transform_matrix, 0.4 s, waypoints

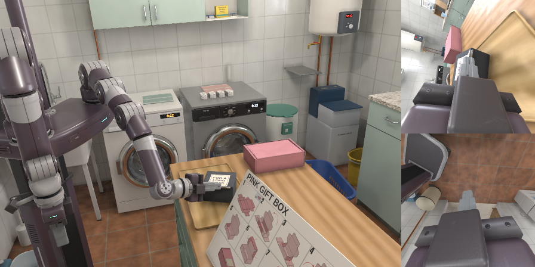R 274 -387 168, 1 -1 -100, 69 -73 1, 0. L 585 54 100, 66 70 -29, 3 -41 -91, 0. Base. Camera 853 -924 746, -28 87 -39, 96 28 -6
right matrix: 0.726 0.688 0.007 0.274 0.688 -0.726 -0.006 -0.387 0.001 0.009 -1.000 0.168; gripper: 0.000
left matrix: 0.754 0.025 0.657 0.585 -0.593 -0.406 0.695 0.054 0.284 -0.913 -0.291 0.100; gripper: 0.000
base: 0.000 0.000 0.000

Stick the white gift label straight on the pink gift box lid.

right matrix: 0.716 0.698 0.011 0.273 0.698 -0.716 -0.009 -0.388 0.002 0.014 -1.000 0.169
left matrix: 0.756 0.026 0.654 0.589 -0.588 -0.414 0.695 0.021 0.289 -0.910 -0.297 0.160
